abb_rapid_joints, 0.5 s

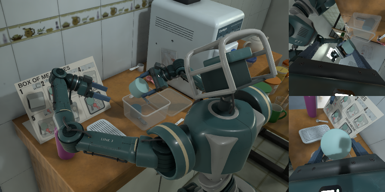R joints 57 27 -43 119 -123 77 -19, 480 0 228, 49 65 -58, 85 -22 48, 83. L joints 86 45 -72 64 149 -106 -68, 473 199 267, -46 -79 -41, 89 -39 -24, 108. Torso joints 330. Base. Camera -354 658 956, 62 -51 -59, -59 -80 6
T_ROB_R: MoveAbsJ [57.0,26.8,-42.6,119.0,-123.1,77.1,-19.3], vmax, fine, tool0;
T_ROB_R: g_MoveTo 83.0;
T_ROB_L: MoveAbsJ [85.5,44.9,-72.0,64.3,148.8,-106.0,-68.5], vmax, fine, tool0;
T_ROB_L: g_MoveTo 107.7;
Set_torso [330.2];
Set_base [0.0,0.0,0.0];

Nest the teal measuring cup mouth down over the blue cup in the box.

T_ROB_R: MoveAbsJ [59.4,26.2,-43.3,115.0,-120.7,89.7,-4.5], vmax, fine, tool0;
T_ROB_R: g_MoveTo 75.1;
Set_base [0.0,-0.1,0.0];
